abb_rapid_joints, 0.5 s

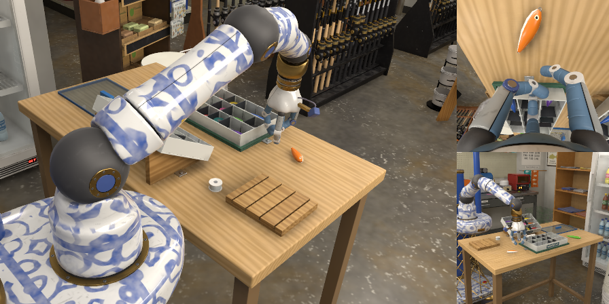R joints 9 59 32 64 -26 60 -129, 664 93 49, 5 8 -100, -86 50 0, 27, tips 0 19 118, 20 11 147, -20 11 147. Torso joints 502. Base. Camera -214 -511 647, 63 56 -53, 69 -72 6
MoveAbsJ [9.0,58.8,31.6,64.4,-25.9,60.0,-128.9], vmax, fine, tool0;
g_MoveTo 26.9;
Set_thumb [0.0,18.6,118.0];
Set_index [20.2,11.3,146.8];
Set_middle [-19.5,11.3,146.6];
Set_torso [502.5];
Set_base [0.0,0.0,0.0];

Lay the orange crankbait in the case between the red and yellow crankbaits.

MoveAbsJ [6.7,57.9,25.0,62.1,-19.9,61.4,-102.5], vmax, fine, tool0;
g_MoveTo 31.8;
Set_thumb [0.0,26.3,106.3];
Set_index [20.1,11.2,146.8];
Set_middle [-19.3,11.4,146.6];
Set_base [0.0,-0.1,0.0];
